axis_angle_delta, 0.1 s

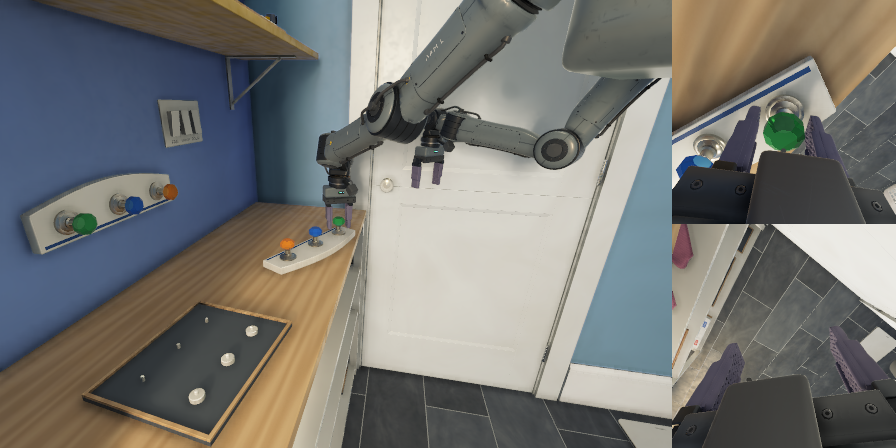R 542 -155 158, 0 0 -100, 0 -100 0, 94. L 602 167 51, 0 0 -100, -36 -93 0, 50. Base. Camera -170 708 405, 77 -53 -35, -56 -83 2

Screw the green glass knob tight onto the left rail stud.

right position: 0.0 0.0 0.0
left rotation: 0.00 0.00 1.00 26.5
base: 0.0 0.0 0.0
